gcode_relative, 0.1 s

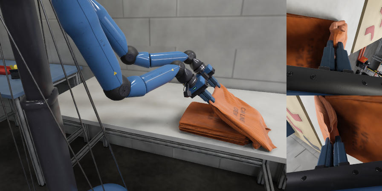R 627 -28 187, 70 -19 -69, -58 40 -71, 7. L 742 132 188, 65 -29 -70, 58 -40 71, 8. Base. Camera 184 -840 599, 14 91 -40, 99 -16 -3

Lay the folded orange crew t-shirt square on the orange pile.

T1 G91 G1 X-3.6 Y1.9 Z-3.7 A-0.2 B0.0 C0.0 S4.1
T2 G91 G1 X-3.5 Y3.2 Z-4.1 A-0.2 B-0.2 C0.1 S7.6
